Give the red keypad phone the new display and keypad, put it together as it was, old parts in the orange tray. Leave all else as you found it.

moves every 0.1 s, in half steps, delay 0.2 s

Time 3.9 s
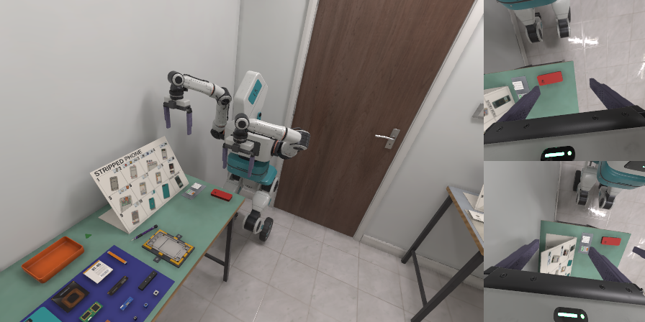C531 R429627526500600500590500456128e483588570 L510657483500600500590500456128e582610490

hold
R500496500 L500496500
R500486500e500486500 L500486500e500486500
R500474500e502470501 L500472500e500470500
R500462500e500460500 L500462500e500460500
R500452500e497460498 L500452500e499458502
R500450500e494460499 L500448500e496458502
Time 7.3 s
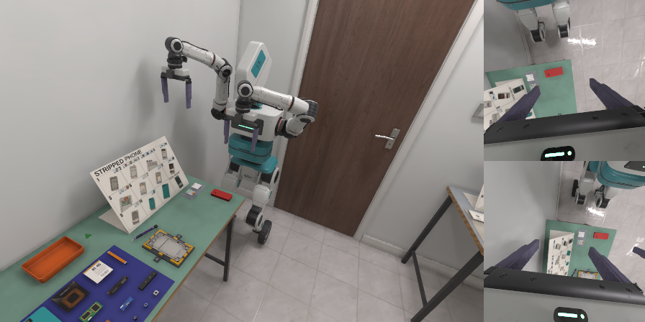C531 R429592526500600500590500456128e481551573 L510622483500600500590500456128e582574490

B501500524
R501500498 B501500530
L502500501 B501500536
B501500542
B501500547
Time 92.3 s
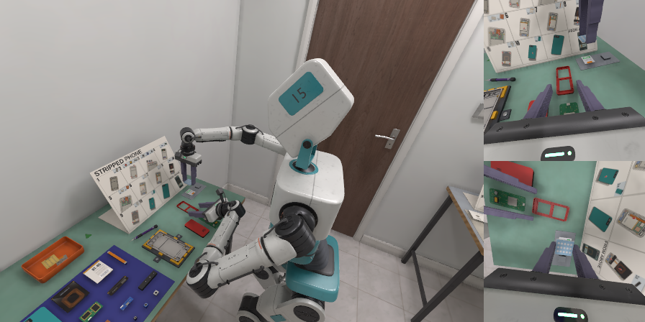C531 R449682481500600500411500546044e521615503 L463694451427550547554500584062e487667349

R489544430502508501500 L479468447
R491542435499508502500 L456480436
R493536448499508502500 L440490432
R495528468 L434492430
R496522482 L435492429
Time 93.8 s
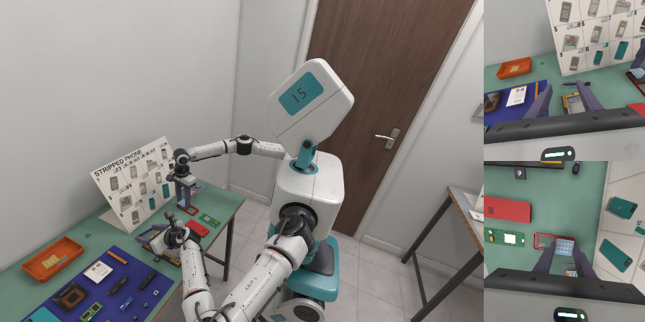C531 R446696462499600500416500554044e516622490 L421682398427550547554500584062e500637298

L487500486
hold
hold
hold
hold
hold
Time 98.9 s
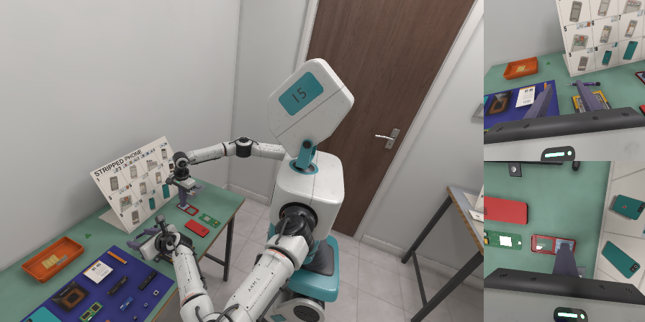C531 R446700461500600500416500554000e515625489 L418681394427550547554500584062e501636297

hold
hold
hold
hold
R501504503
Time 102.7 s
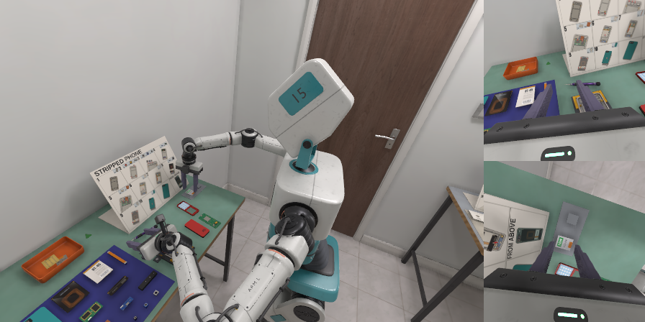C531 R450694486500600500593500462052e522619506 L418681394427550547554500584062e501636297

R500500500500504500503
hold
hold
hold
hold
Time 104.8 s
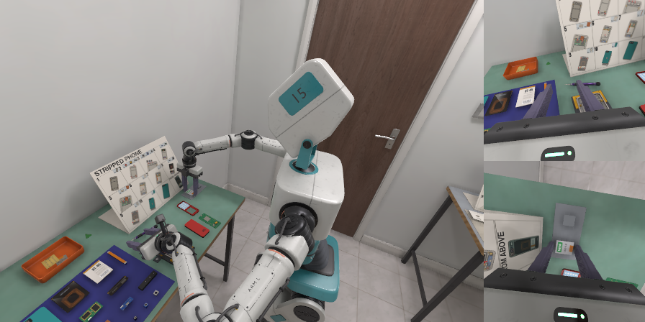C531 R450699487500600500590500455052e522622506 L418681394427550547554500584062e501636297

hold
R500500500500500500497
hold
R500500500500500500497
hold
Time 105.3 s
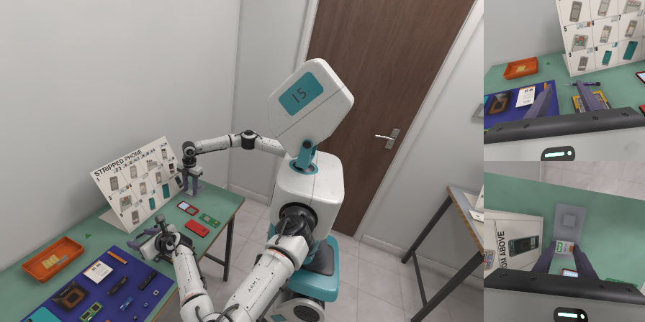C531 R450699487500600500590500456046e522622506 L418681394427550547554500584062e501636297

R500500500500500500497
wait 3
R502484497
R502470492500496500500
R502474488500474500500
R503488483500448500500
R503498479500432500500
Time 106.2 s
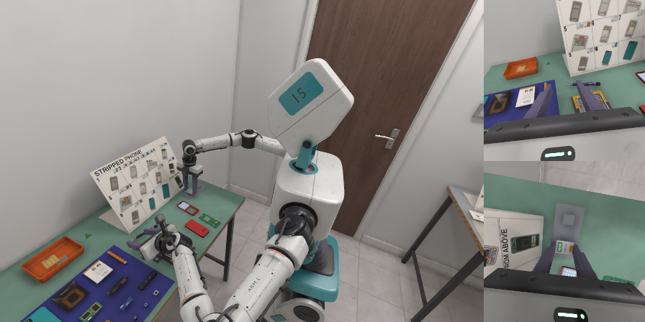C531 R450695486500600500592500460043e522620506 L418681394427550547554500584062e501636297

R505498475500422500500
R507500472500418500500
R507500472500418500500
R508500470500418500500
R508500470500418500500
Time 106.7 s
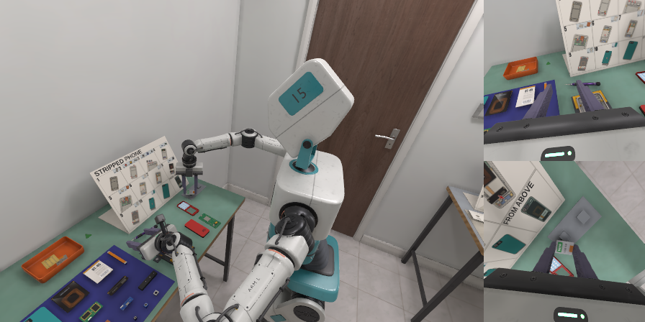C531 R452694479500600500596500529043e522620505 L418681394427550547554500584062e501636297

R508500470500418500500
R506500469500418500500
R505500471500418500500
R507500472498418499500
R507500472498418499500
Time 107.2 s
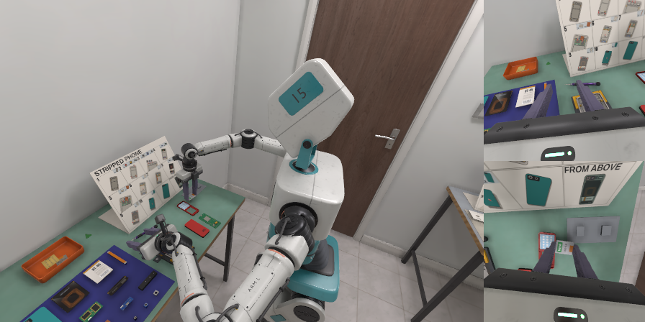C531 R454694470500600500546500589043e521620503 L418681394427550547554500584062e501636297

R506500469500418500500e495494488
R506500469500418500500
R508498470500418500500
R508500474500418500500
R505502475500420500500
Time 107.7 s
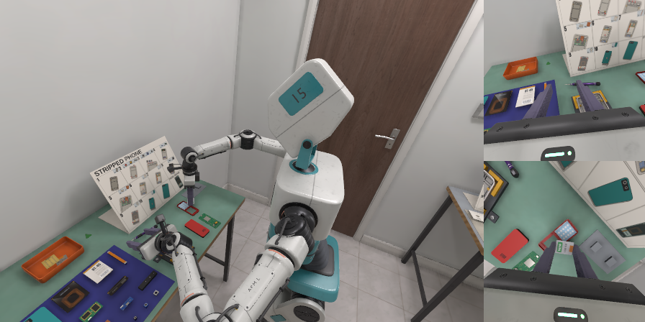C531 R456694462500600500469500595043e519620500 L418682394427550547554500584062e501636297

R503502479498430499500
R504502484498442499500
R502508488500466500500
R502512488499488502500
R502510492
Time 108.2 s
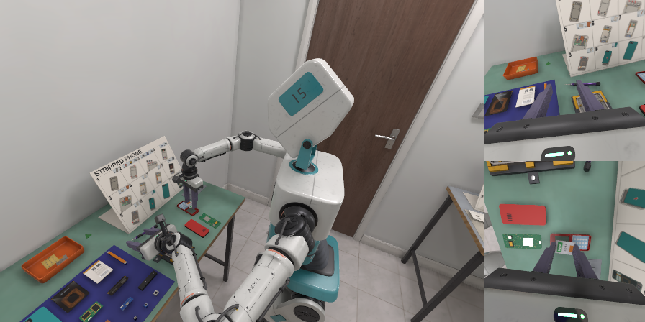C531 R457695456501600500417501556043e518621498 L418681394427550547554500584062e501636297

R501504498500500500500
hold
hold
hold
hold
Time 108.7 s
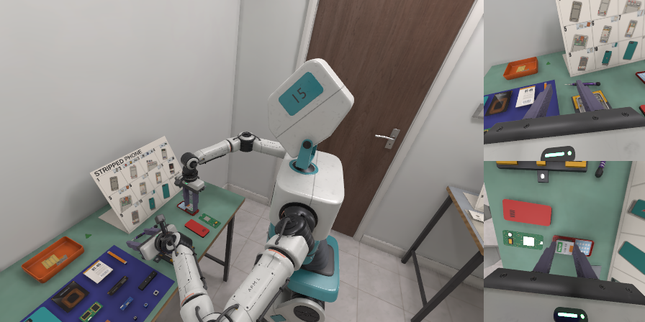C531 R457696455500600500416500554043e518622498 L418681394427550547554500584062e501636297

hold
R500508500
R500516500
R500516500
R500512500
R500508500
hold
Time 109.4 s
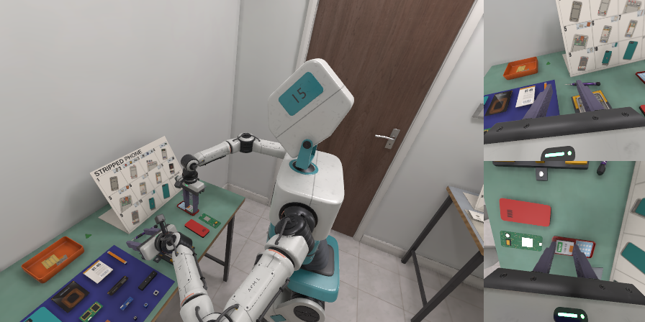C531 R457700455500600500416500554043e518623498 L418681394427550547554500584062e501636297

hold
hold
hold
R499498502
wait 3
R500500500500498500507
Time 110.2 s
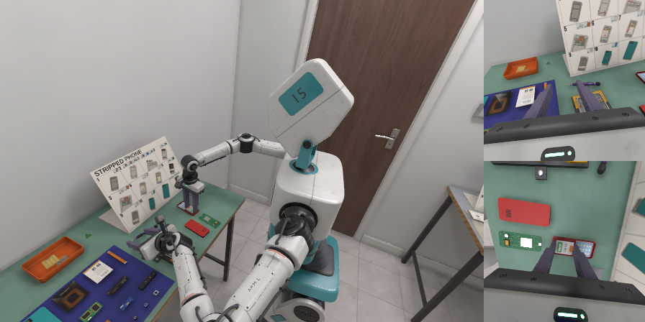C531 R457700455500600500416500554043e518623498 L418681394427550547554500584062e501636297

hold
hold
hold
hold
hold
hold
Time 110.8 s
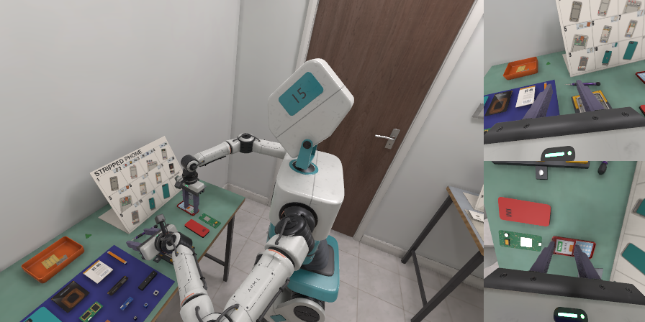C531 R457700455500600500416500554050e518623498 L418681394427550547554500584062e501636297

hold
R500490500
R499480502500500500540
R490474506500500500540
R483474509500500500540
R483478509500500500540
R489486507500500500540
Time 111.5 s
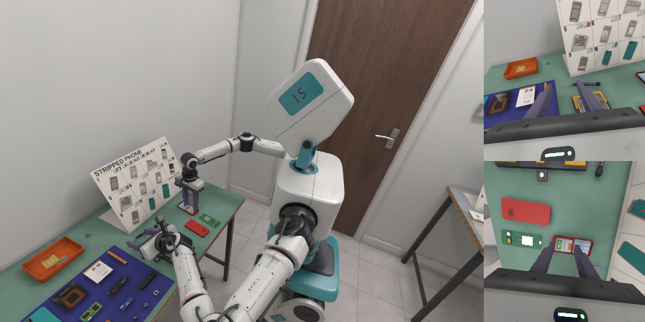C531 R456695456500600500416500554050e518621497 L418681394427550547554500584062e501636297

R493494505500500500540
R496498502502500501524
hold
hold
hold
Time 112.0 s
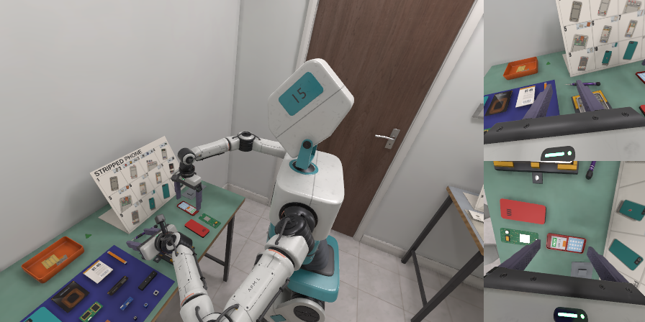C531 R453693457500600500416500554120e518620496 L418681394427550547554500584062e501636297

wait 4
R512508495500500500460
R522516489500500500460
R519520490498502499460
R511520493
R506514497
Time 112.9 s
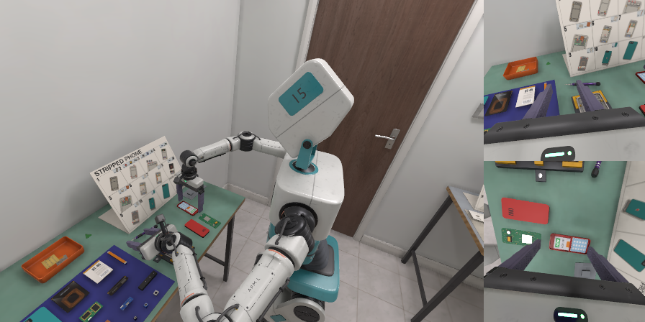C531 R457696456500600500416500554120e519621498 L418681394427550547554500584062e501636297

R503504499500500500460
R500500500500500500460
R500500500500500500460
R500500500500500500460
R500500500500500500460
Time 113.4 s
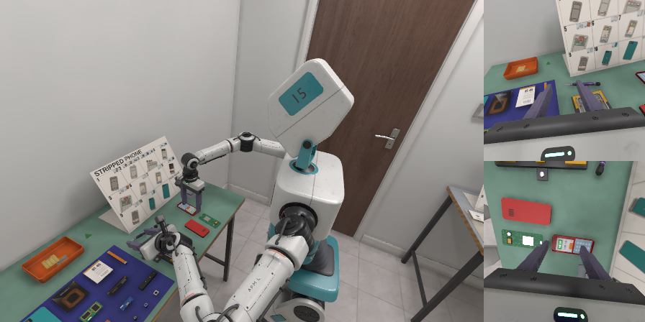C531 R457697455500600500416500554079e519622499 L418681394427550547554500584062e501636297

R500500500500500500460
R500500500500500500460
hold
hold
hold
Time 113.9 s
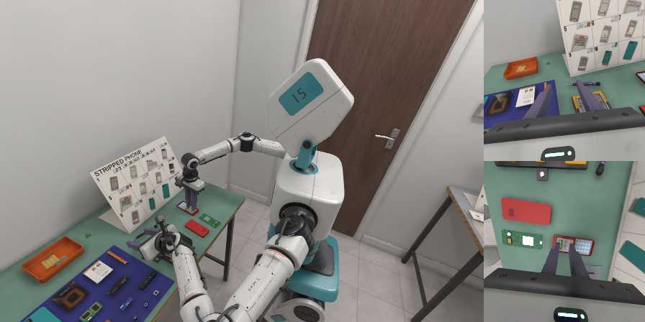C531 R457697455500600500416500554002e519622499 L418681394427550547554500584062e501636297

hold
R500506500
R500512500
R500512500
R498508499
R498504499
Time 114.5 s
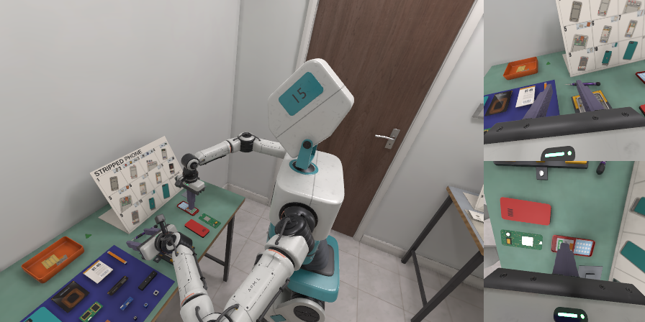C531 R458699455500600500416500554000e519623498 L418681394427550547554500584062e501636297

R500502500
hold
hold
hold
R500502500
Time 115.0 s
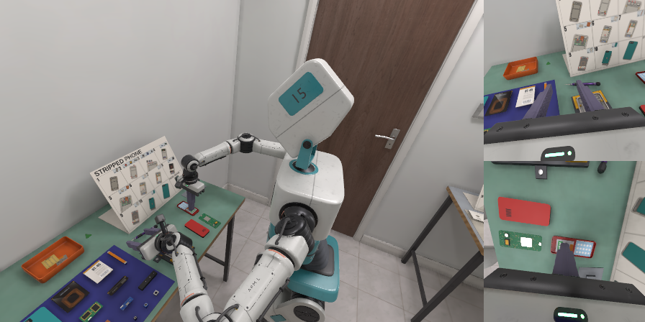C531 R457700455500600500416500554000e519623498 L418681394427550547554500584062e501636297

hold
R500504500
R500504500
hold
hold
hold
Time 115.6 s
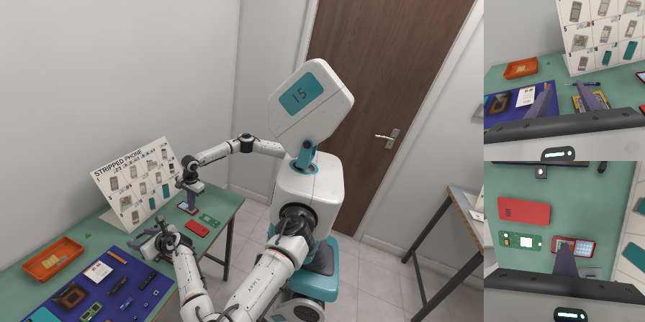C531 R457700455500600500416500554000e519623498 L418681394427550547554500584062e501636297

hold
hold
R498504499
hold
hold
R500502500500498500500
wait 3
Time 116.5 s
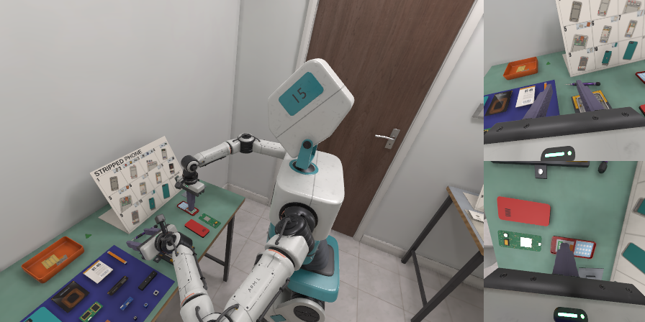C531 R457700455500600500416500554000e518624498 L418681394427550547554500584062e501636297

hold
R499502497
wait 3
R501502498500500500500
R499502497
hold
R499504497
hold
hold
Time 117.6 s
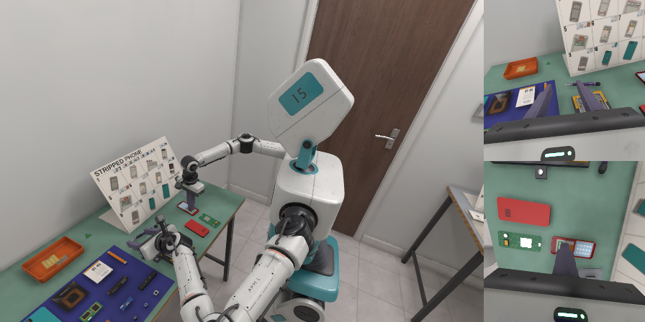C531 R457700455500600500416500554000e518624497 L418681394427550547554500584062e501636297

hold
R499502497
hold
hold
R500502496
hold
R499502497
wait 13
R501502498
hold
hold
hold
R502502497
hold
hold
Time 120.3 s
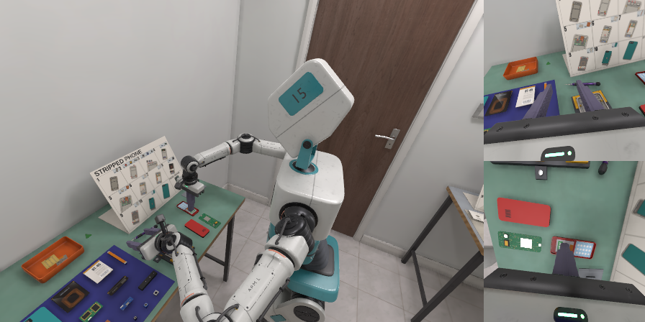C531 R457700455500600500416500554000e518624497 L418681394427550547554500584062e501636297

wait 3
R503504499
hold
R504502498
R501500498
hold
hold
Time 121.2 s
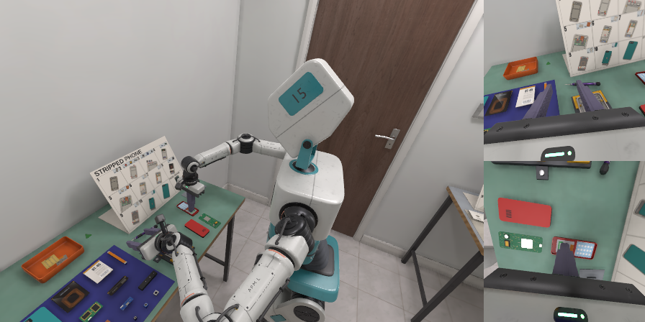C531 R458701454500600500416500554000e518624498 L418681394427550547554500584062e501636297

R500490500
R498478503500500500540
R489470507500502500540
R480470511500502500540
R482476511500500500540
R485482510500500500540
